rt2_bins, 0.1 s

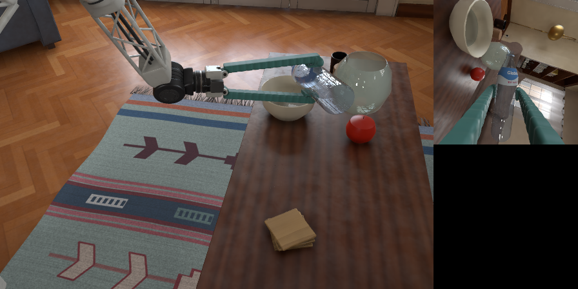R 804 902 257, 94 33 -8, -1 24 97, 78. Camera 807 -76 878, -22 71 -67, 97 25 -5

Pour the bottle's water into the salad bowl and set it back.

0 123 120 128 148 135 125 162
